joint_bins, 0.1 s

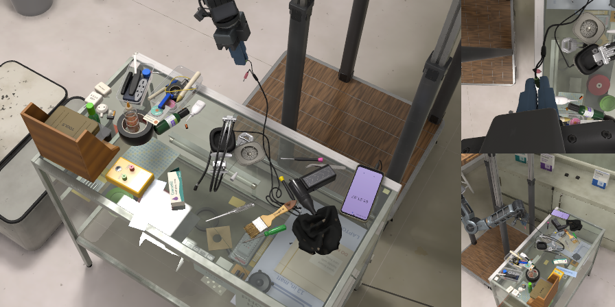R joints -72 40 -46 98 49 -114 -53, 116 519 229, -28 -5 -96, -19 98 1, 7. Torso joints 435. Camera -490 1466 1495, 31 -45 -84, -84 -54 -2

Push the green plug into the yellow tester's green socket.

133 128 131 125 133 135 131 0 128
